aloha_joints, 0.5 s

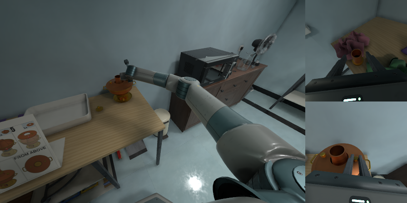R joints 80 17 -79 66 -145 55 61, 949 -87 187, 82 7 -57, 4 -100 -7, 19. L joints 33 99 -71 67 -130 22 80, 373 1055 107, 36 70 -62, 89 -45 0, 78. Torso joints 662. Base. Camera 135 -25 615, 71 -25 -65, -33 -94 0
[0.570, 1.723, -1.244, 1.165, -2.268, 0.384, 1.388, 0.61, 1.390, 0.298, -1.384, 1.151, -2.537, 0.954, 1.061, 0.15, 0.662, 0.000, 0.000, 0.000]

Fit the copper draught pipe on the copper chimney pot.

[0.568, 1.720, -1.243, 1.158, -2.262, 0.381, 1.381, 0.56, 1.390, 0.298, -1.384, 1.151, -2.536, 0.956, 1.060, 0.25, 0.662, 0.000, 0.000, 0.000]
